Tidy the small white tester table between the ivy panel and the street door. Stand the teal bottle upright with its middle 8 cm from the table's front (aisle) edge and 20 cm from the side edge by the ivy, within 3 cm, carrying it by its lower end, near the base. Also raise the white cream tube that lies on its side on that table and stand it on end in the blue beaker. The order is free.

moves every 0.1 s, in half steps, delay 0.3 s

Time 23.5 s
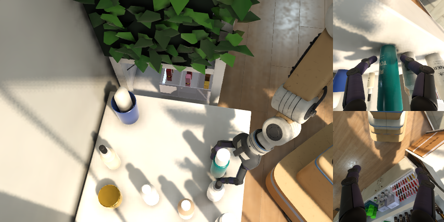C566 R634678376500600500418500443126t500426646i500574647e681599401 L525732306446582481533500406054t500536646i500465647e583632351

L565454521509500471500
L563448521511500468500e505420478
L556450519511500470500e504430476
L548456517510500475500
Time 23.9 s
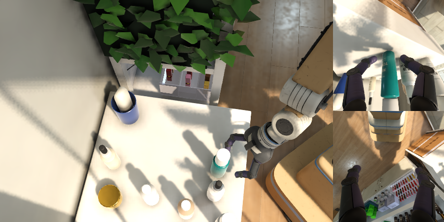C566 R634678376500600500418500443126t500426646i500574647e681599401 L536727310458590485533499406054t500536646i500465647e585622350

L536470511508500482500
L518484506
hold
hold
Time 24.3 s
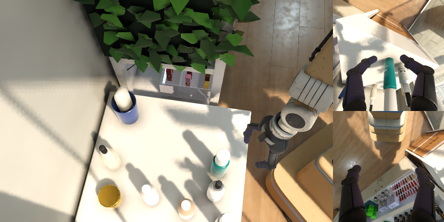C566 R634678376500600500418500443126t500426646i500574647e681598401 L547718314476597492533500405054t500536646i500465647e586607346

hold
hold
hold
L501498498
hold
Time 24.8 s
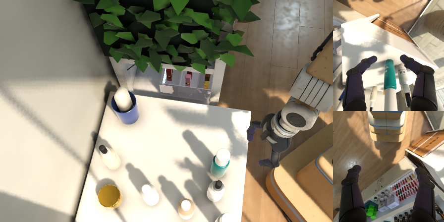C566 R634678376500600500418500443126t500426646i500574647e681598401 L548717314479597493533500405054t500536646i500465647e586604344

hold
hold
hold
hold
hold
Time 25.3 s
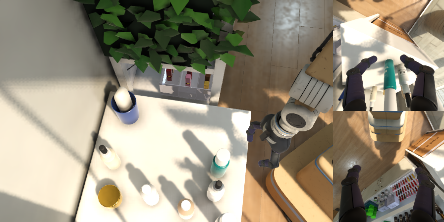C566 R634678376500600500418500443126t500426646i500574647e681598401 L548717314479597493533500405054t500536646i500465647e586604344

hold
hold
hold
hold
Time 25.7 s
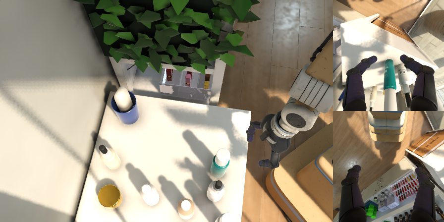C566 R634678376500600500418500443126t500426646i500574647e681598401 L548717314479597493533500405054t500536646i500465647e586604344

hold
hold
hold
hold
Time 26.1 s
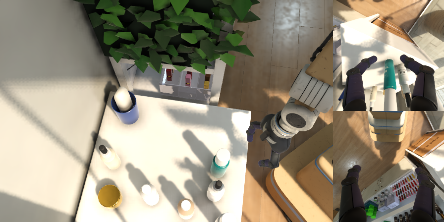C566 R634678376500600500418500443126t500426646i500574647e681598401 L548717314479597493533500405054t500536646i500465647e586604344

done
